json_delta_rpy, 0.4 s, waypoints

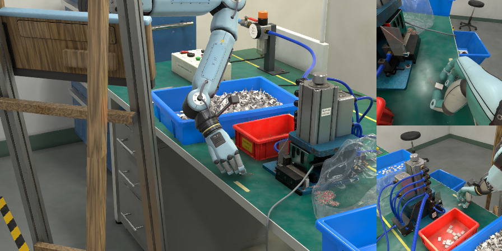R 205 -465 10, 23 -45 -87, -89 -45 0, 14, tips 17 27 107, 17 67 108, 6 43 74, -10 40 66, -22 39 59. Camera -1398 -819 820, 88 28 -38, 30 -95 -1

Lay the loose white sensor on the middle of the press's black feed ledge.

{"arm": {"position": {"x": -5.6, "y": -5.4, "z": -16.9}, "grip": 0.15, "thumb": {"thumb_x": -0.1, "thumb_y": 0.1, "thumb_z": 0.0}, "index": {"index_x": -0.4, "index_y": 0.2, "index_z": 0.2}, "middle": {"middle_x": -0.1, "middle_y": -0.2, "middle_z": 0.6}, "ring": {"ring_x": -0.1, "ring_y": 0.1, "ring_z": -0.6}, "little": {"little_x": 0.2, "little_y": 0.0, "little_z": -0.1}}}
